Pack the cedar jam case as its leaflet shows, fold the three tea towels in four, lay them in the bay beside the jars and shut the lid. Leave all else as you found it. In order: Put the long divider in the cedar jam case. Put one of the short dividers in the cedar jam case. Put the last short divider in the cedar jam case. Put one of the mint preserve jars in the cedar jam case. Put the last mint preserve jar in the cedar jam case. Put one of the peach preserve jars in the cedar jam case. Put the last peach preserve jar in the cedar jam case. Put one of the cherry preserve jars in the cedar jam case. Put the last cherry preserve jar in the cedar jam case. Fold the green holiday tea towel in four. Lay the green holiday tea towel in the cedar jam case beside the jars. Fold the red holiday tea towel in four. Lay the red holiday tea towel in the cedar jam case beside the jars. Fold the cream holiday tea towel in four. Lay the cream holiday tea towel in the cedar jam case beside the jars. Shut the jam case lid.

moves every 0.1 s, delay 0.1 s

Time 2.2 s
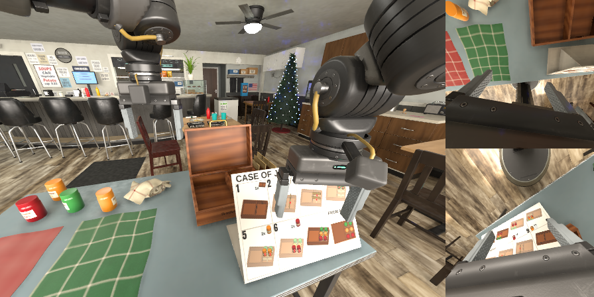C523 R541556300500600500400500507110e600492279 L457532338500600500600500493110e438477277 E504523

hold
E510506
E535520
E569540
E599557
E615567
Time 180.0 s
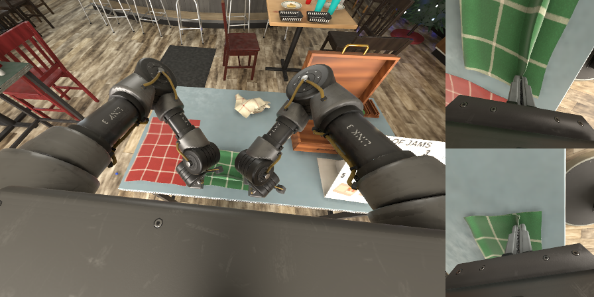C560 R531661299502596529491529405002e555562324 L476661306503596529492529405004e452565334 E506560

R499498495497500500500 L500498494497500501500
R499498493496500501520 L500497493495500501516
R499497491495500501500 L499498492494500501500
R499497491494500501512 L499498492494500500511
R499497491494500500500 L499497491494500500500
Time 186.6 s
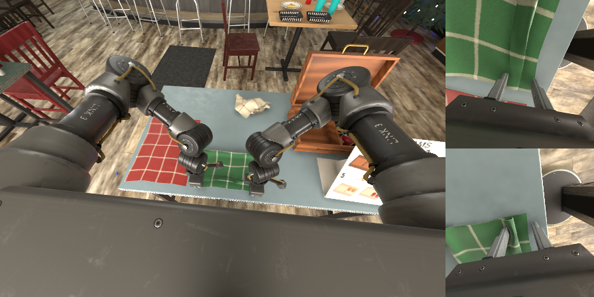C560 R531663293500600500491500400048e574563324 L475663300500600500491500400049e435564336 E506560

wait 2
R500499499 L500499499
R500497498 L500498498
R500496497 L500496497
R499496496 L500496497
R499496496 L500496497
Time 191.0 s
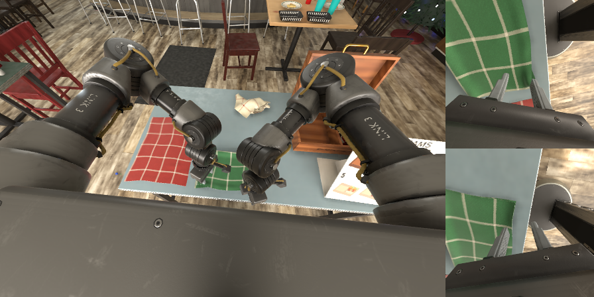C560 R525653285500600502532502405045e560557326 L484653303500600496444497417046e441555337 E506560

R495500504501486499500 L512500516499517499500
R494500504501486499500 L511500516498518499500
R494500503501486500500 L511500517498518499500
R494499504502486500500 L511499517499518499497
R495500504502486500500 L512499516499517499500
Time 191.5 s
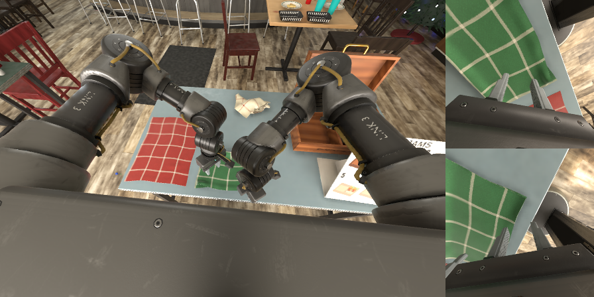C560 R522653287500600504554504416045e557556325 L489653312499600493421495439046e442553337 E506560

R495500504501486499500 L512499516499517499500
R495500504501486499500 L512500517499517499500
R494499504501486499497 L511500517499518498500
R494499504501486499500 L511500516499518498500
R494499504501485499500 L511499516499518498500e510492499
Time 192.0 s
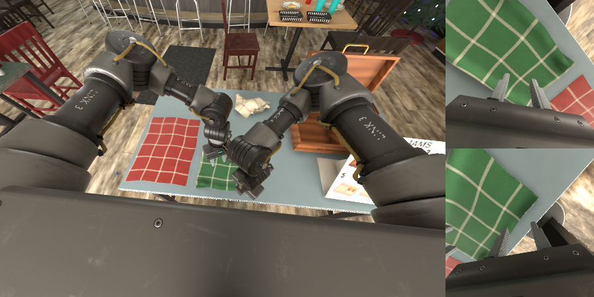C560 R520652289500600506574504433042e555556325 L495653320499600491406496466043e445551337 E506560

R495500504501485499500 L511499516499517499500
R495500503501486499500 L512500517499517499497
R495500503501486499500e492496499 L512500517498517498500
R494499504501486499500 L511500516498517498500
R494499504501486499500 L511503514499515498500
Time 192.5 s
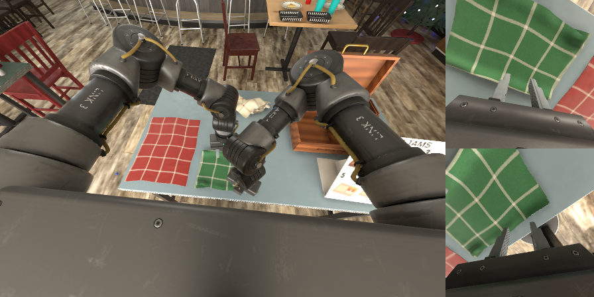C560 R517652291501600508590503456042e552554325 L501652329499599488400499499040e451548336 E506560

R494500504501486499500 L512507510500512498500
R495500504501486499500 L511512506500507499500
R495500504501486499497 L511515503500504500500
R494500504501486499497 L509516501
R494501504501487498497 L508515499
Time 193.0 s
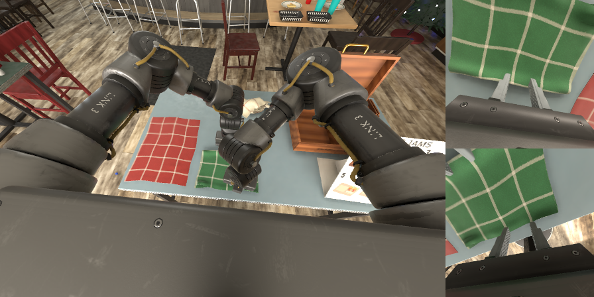C560 R514652293500600510597502477039e550554325 L506658332499599488400500509040e458553334 E506560

R493502503501489499500 L506511500
R492504502501491499500 L504507499
R490508502501494499500
R489511502
R487513501500499500500
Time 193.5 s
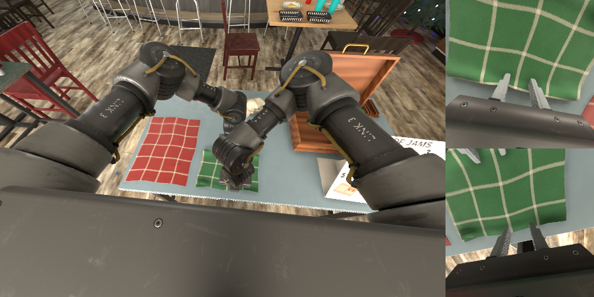C560 R509655294501599511600500491039e545556324 L508662331499599488400500509040e460555334 E506560

R487513501
R489512501
R491510501
R493507500
R495505500
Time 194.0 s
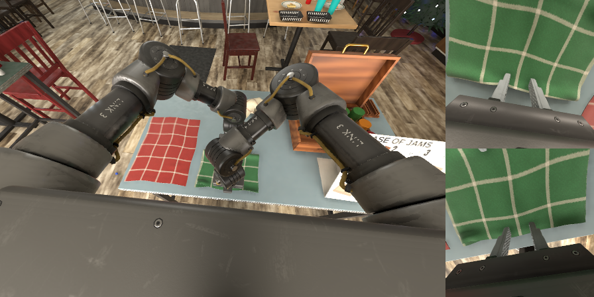C560 R504661295501599511600500491039e542561322 L508662331499599488400500509040e460555334 E506560

hold
hold
hold
L500501500
R500501500 L500502500
R500503500 L500503500
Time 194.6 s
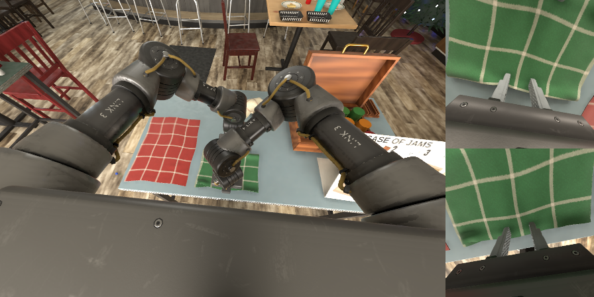C560 R504662295501599511600500491039e542562322 L508662332499599488400500509040e460556334 E506560

R500503500 L500503500
R500503501
R500503501 L500502500
R500503501 L500502499
L500503499
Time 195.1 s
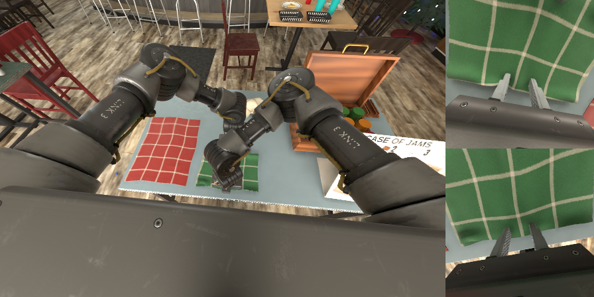C560 R503663295501599511600500491039e542563322 L508663332499599488400500509040e460556334 E506560

hold
hold
R500503501500500500493 L500503500499500500493
hold
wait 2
R501502500
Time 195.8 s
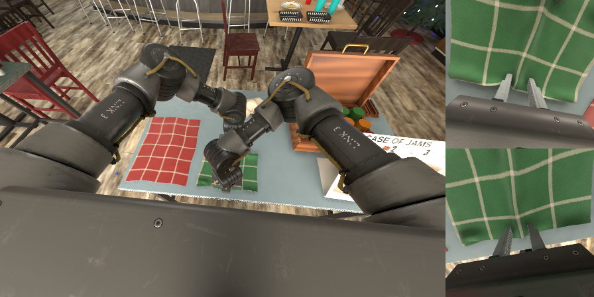C560 R503663295501599511600500491033e542563322 L508663332499599488400500509033e460556334 E506560

hold
R500503501500500500496 L499503500500500500495
hold
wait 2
R500503500501500501494 L500503500500500500495
hold
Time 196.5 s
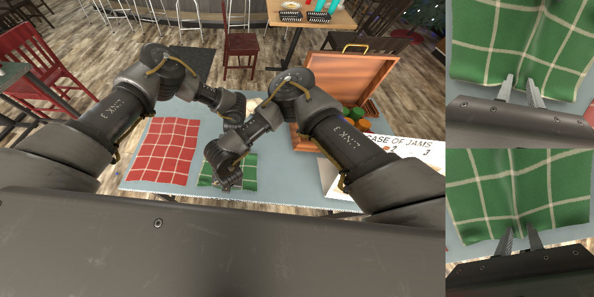C560 R503663295501599511600500492024e542563322 L508663332499599488400500509024e460556334 E506560

R500503500500500500500
hold
R500502500500500500495 L500503500499500500494
hold
R500503501
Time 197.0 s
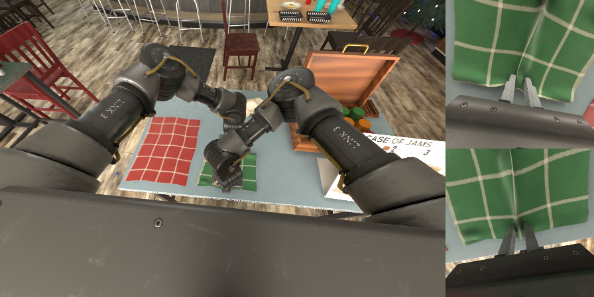C560 R504663295501599512600500492019e542563322 L508663332499599488400500509018e460556334 E506560

hold
R500503501500501500494 L500503500500500500495
hold
hold
R500502500
R500503500500500500495 L500503500500501500494
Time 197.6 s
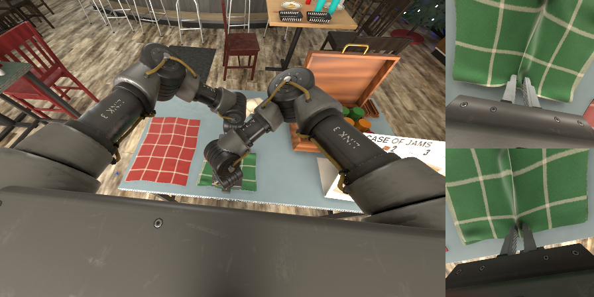C560 R504663295501599512600500491014e542563322 L508663332499599488400500509015e460556334 E506560

hold
hold
hold
R500502501500500501495 L499504500499500500495
L499503500499500500495
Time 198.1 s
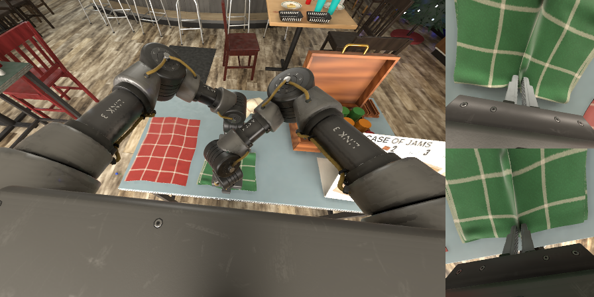C560 R504663295501599512600500491003e542563322 L508663332499599488400500510004e460556334 E506560

R500503500
R500503500
hold
R500503500500500500490 L500504500500499500490
hold
L499503500
hold
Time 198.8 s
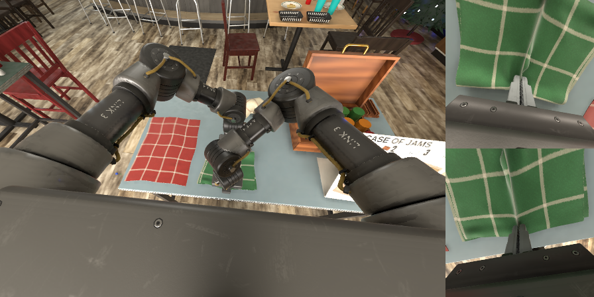C560 R504663295500599512600501491002e542563322 L508663332499599488400500509003e460556334 E506560

hold
hold
hold
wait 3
R500501500 L500502501
R500499501 L500499501
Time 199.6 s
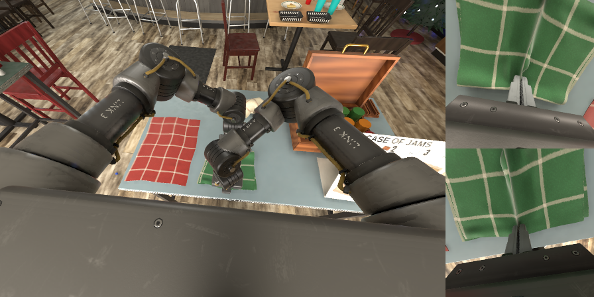C560 R504662295500599512600501491002e542563322 L508662332499599488400500509003e460556334 E506560

R500494501 L500494501
R500489501 L500489502
R500484501 L500485502
R500483502 L500483501
R500484502 L500483501
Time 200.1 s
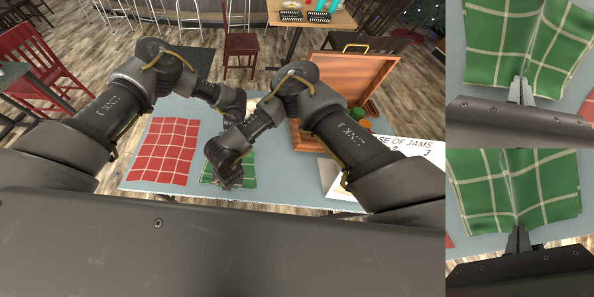C560 R504657296500599512600501491002e542558323 L508657332499599488400500509003e459552334 E506560

R500486502 L500486502
R500490501 L500490502
R500494501 L501494501
R500497500 L500497500
hold
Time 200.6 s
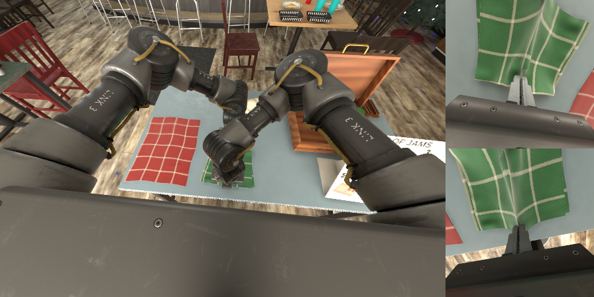C560 R504652296500599512600501491002e543554323 L508652333499599488400500509003e458549335 E506560

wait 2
R500499500 L500498501
R500497502 L500496502
R500492504 L500492504
R500489506 L500489506
R500486508 L500486508
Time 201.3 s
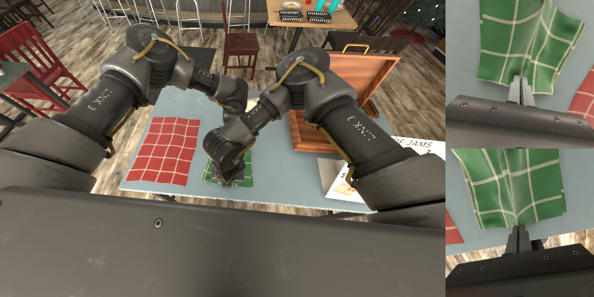C560 R504650297500599512600501491002e544551324 L508650334499599488400500509003e458547335 E506560

R500485509 L500485509
R500483509 L501484509
R500483509 L501483509
R500485508 L500484508
R500487507 L500487507
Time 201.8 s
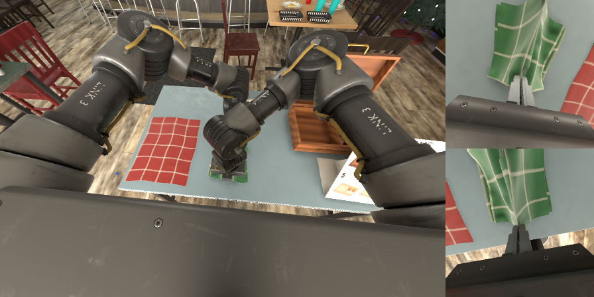C560 R503642302500599512600501491002e547544324 L508642338499599488400500509003e457541335 E506560

R500491505 L500491505
R500494503 L500494503
hold
hold
R500500500
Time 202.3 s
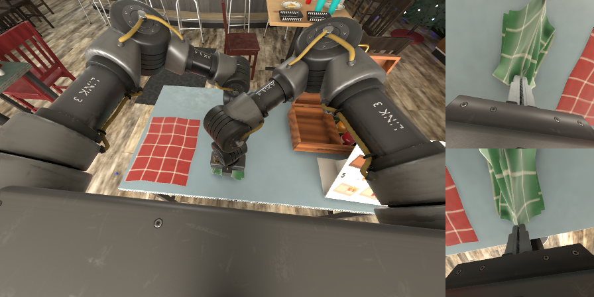C560 R504638304500599512600501491002e548541324 L508638340499599488400500509003e457539334 E506560

hold
L500500500
hold
L500499500
R499498501 L499497501
R499495503 L499495503
R498490505 L498491505
R497486507 L497486507
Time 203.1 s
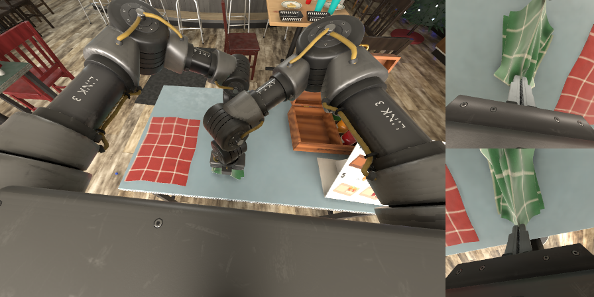C560 R503636305500599512600501491002e549540324 L508637341499599488400500509003e456537334 E506560

R495483509 L495482509
R493483510e500482498 L493482510
R489484510 L490484509
R486487508 L486487509
R482490508 L483490508e487487500
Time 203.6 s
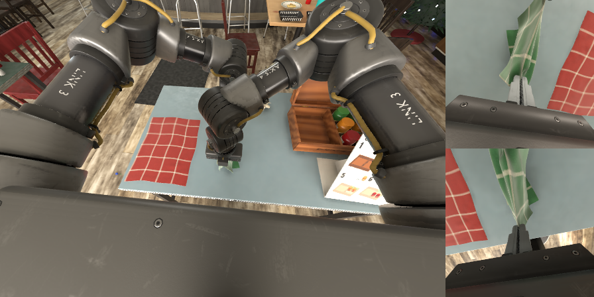C560 R499629310500599512600501491002e547532323 L503629346499599488400500509003e452532335 E506560

R481493507 L481492507e487488500
R482494506 L482494506e485493501
R485495505 L484496505
R489497504 L489497504
R493498502 L494498502
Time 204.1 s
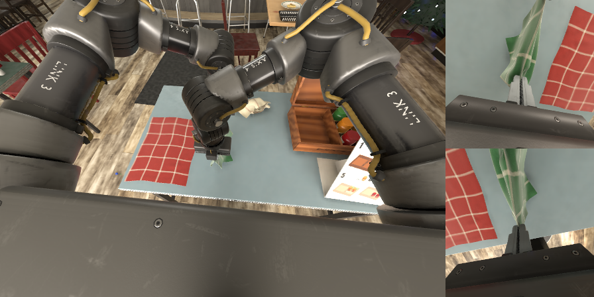C560 R491626312501599512600500491002e542531322 L495626349499599488400501509003e445528335 E506560

L498499501
R500500500
hold
hold
hold
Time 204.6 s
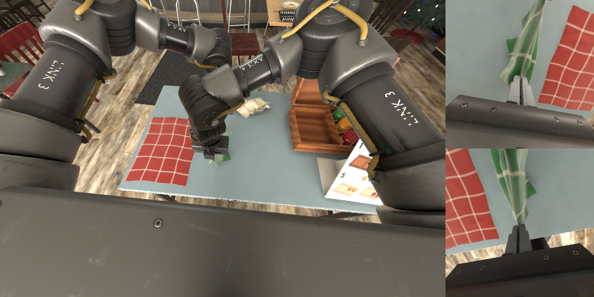C560 R490626313500599512600501491002e541531321 L495626349499599488400500509003e445528335 E506560

hold
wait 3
R500497501 L499497501
R499494503 L499494502
R498490505 L498490505
R498486507 L498486507
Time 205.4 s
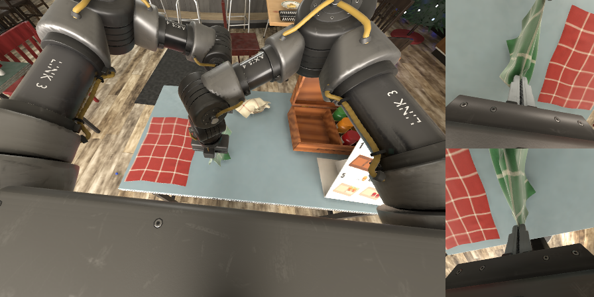C560 R489624314500599512600501491002e542529321 L494624350499599488400500509003e444527335 E506560

R497481509e500479495 L497481510
R497478511e499471492 L497477511
R496476512e500473492 L496476511
R495475511 L496476511
R494475510 L495476511
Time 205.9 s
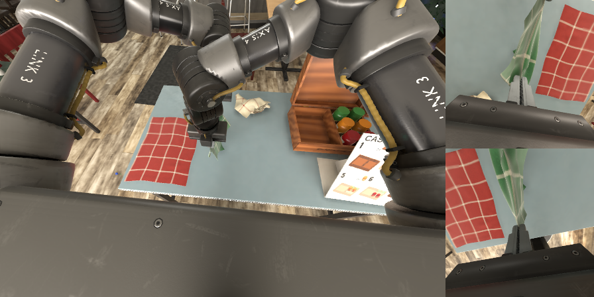C560 R488612319500599512600501491002e542518318 L492612355499599488400500509003e444519333 E506560

R494477510 L495476510
R494479509 L494479508
R494482506 L494482505
R496488504 L495488503
R497493502 L497492503
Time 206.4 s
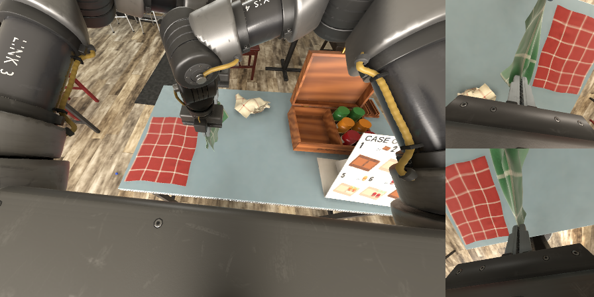C560 R485602323501599512600501491002e542512316 L490602359499599488400500509003e443513331 E506560

R499496501 L499496502
hold
hold
hold
hold
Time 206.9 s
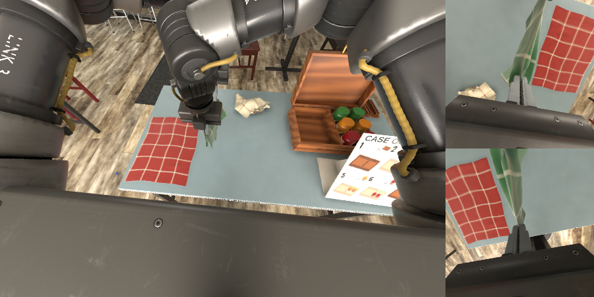C560 R484602323500599512600501491002e541511316 L489602359499599488400500509003e443513330 E506560

hold
hold
hold
hold
hold
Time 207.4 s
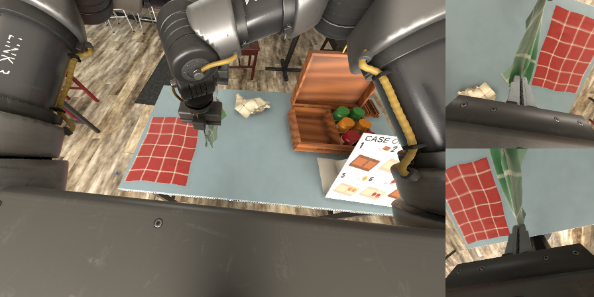C560 R484602323500599512600501491002e541511316 L489602359499599488400500509003e443513330 E506560

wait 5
R502502499 L502502499
R505504498 L505504498
R509508497499500499500 L510508497
R514511496499500498500 L514511496500500499500
R518515495500500498500 L518514495
R520517494500500498500 L520516494500500498500
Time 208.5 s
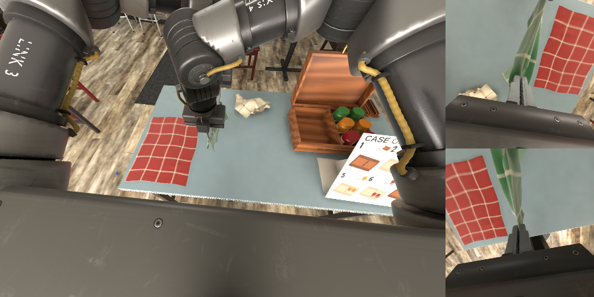C560 R489605322502599511600499491002e544514317 L494605358500599488400501509003e446516331 E506560

R521518494500500498500 L521518493500500498500
R521519494500500498500 L521519493500500498500
R520520494499500497500 L520520494500500498500
R520521494499500497500 L520521494500500497500
R520523494500500497500 L519523494500500497500
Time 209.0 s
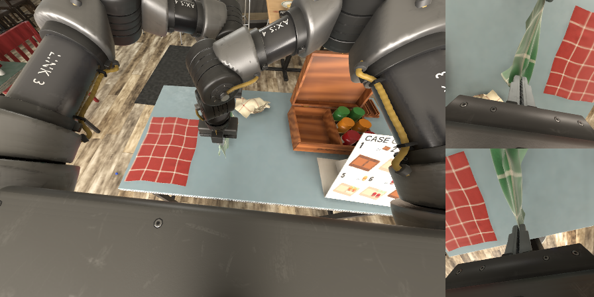C560 R499615319506599511599495491002e549520320 L504615355503599487400504509003e452524333 E506560

R519524494500500497500e505512505 L519524495500500497500
R519524494500500497500 L519524495500500497500
R519523495500500497500 L519523495500500497500
R519523494 L519524494500500497500
R519523494500501497500 L519524494500500497500
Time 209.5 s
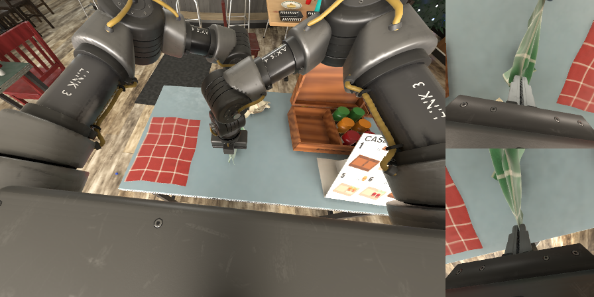C560 R509628316511599511599490491002e551528323 L514627353508599487401509509003e459535334 E506560

R519524494500501497500 L519524495500500497500
R519524495500500497500 L519524495500500497500
R519524495499500497500 L518524495
R519523494 L518524494500500497500
R519523495500500498500 L519523494500500497500
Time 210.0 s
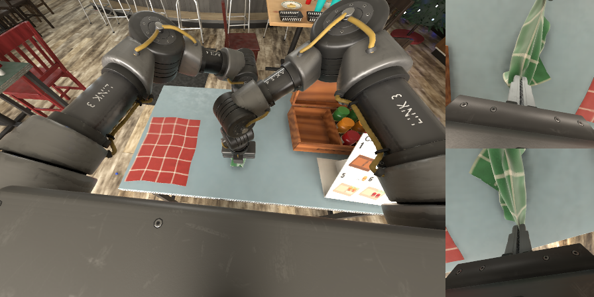C560 R519640314515598510598486490002e554538325 L523640350512598486401513509003e466546332 E506560

R520523494500500497500 L519524495500499497500
R519524494500500497500 L519524495500499497500
R518523495500500497500e502516501 L518523495500500497500
R517522495e504516501 L517522495
R515520495500500498500 L515521495500500498500
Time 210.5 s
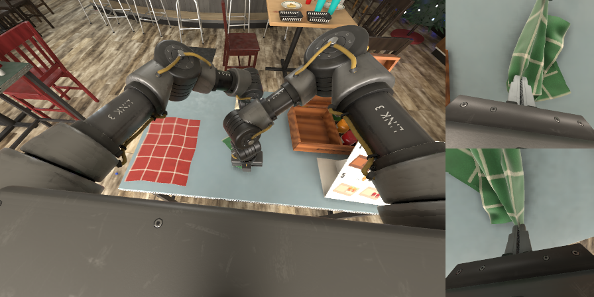C560 R528652311520598510598481491002e557547326 L533652347517598486402518508003e473556329 E506560

R513517496 L512518496
R509513498 L509513498
R505509498 L506509498
R503505498 L503505499
R501502499 L501502499
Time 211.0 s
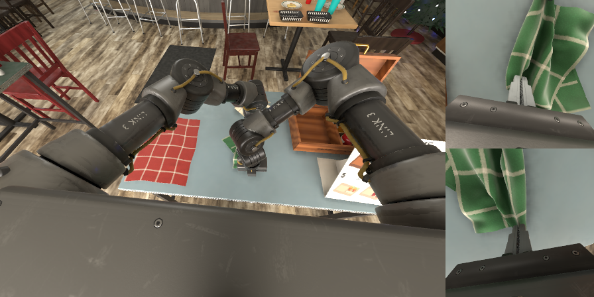C560 R533659310521597510598480490002e559552326 L538659346518597486402519508003e478562326 E506560

hold
R500500500
hold
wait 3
R500500500500500500510 L500500500500500500510
R500500500500500500506 L500500500500500500505
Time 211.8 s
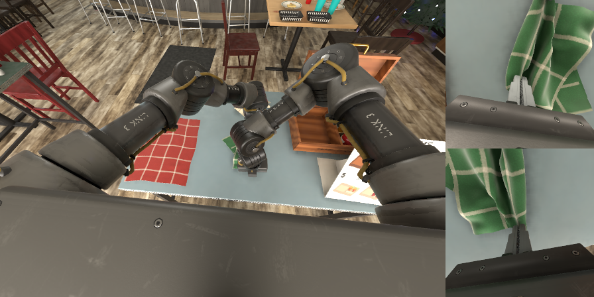C560 R534659310521597510598480490002e559552326 L538659346518597486402519508003e478562326 E506560

R500500500500500500509 L501500500500500500510
hold
R500499500500500500512 L500499500500500500511
R499497500 L499497500
R498493499500500500503 L498492501500500500504
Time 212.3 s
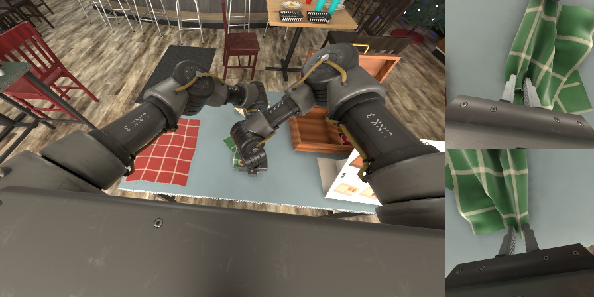C560 R534659310521597510598480490019e559552326 L538659346518597486402519508018e478561326 E506560

R497488499 L497487501e495486504
R497484499 L496483502500499500500
R496482499 L495482502500498500500
R495484499500501500503 L494485503500495501500
R494488500500502501500 L493489503499491502500
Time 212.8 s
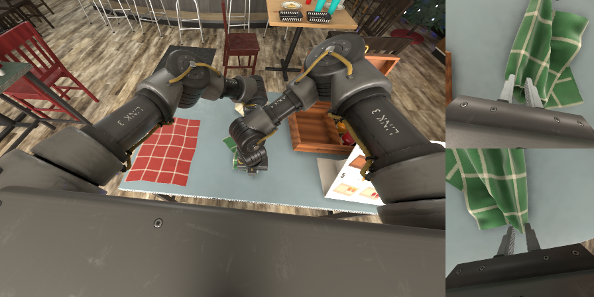C560 R532652309520597510598480490025e558546326 L536652347518597487402519505022e474555329 E506560

R495493500500502502500 L492494503498487503503
R495496500500502502500 L491498504498483504500
R494499501501502502500 L491501503498481504500
R494500501501503502500 L490501504498481504500
R494500501500503503500 L489501504498481504500
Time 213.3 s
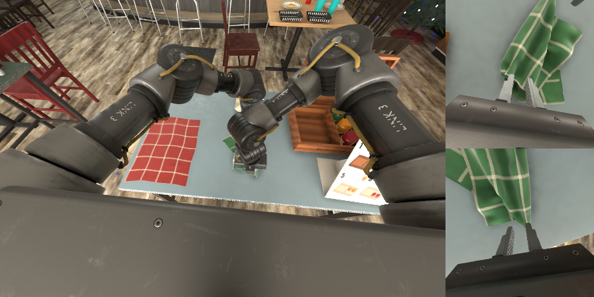C560 R529650310518598510598484487025e558545326 L532650348516598488403513479025e471556330 E506560

R494500501500503503500 L490501504498481504500
R494501500500503503503 L490502503499481504500
R494501500501503502500 L490502504499481504500
R494500500501502502500 L490501503499482504500
R494500500501502503500 L490501504499482503500
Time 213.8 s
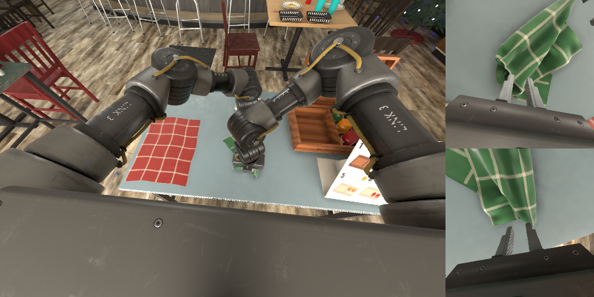C560 R526650310514599510597488481028e559546326 L526651351513599491417505445025e467558331 E506560

R494500501500503503500 L490501503499481503503
R495500501500503503500 L490501504499481503500
R494500501500503502500 L490501504499481504500
R494500500500503502500 L491501504499481504500
R494500500500502503500 L490502503499481503500
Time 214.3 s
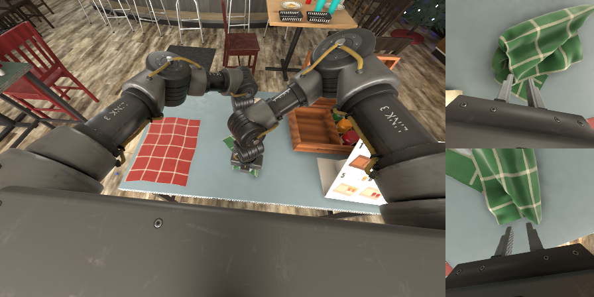C560 R523650310510599509597492477028e560546326 L522652352510599492437500422028e464560332 E506560

R494500501501502503500 L490501503499481503500
R494500501501503503503 L490501504500481503500
R494500501500503502500 L491501504500481503500
R494500501500503502500 L490502504500481503500
R494500501500503503500 L490501504500481503500
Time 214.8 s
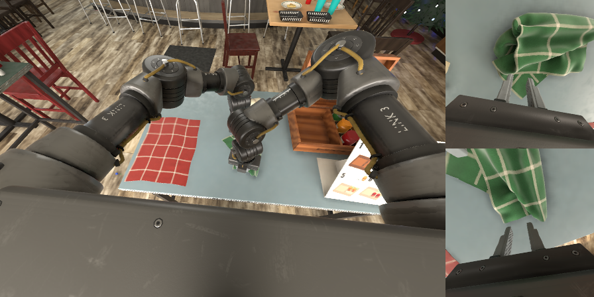C560 R520650311506599509596497472031e561547326 L517652354507600495467497406028e461562333 E506560

R494501500500503503500 L490501504500481502500e495499503
R495501501500502503500 L490501503500481502500e494495503
R494501502500502502500 L490501504500480502500e496496503
R494501503500502502500 L490501504501480503500
R494503504 L490501504501481502500
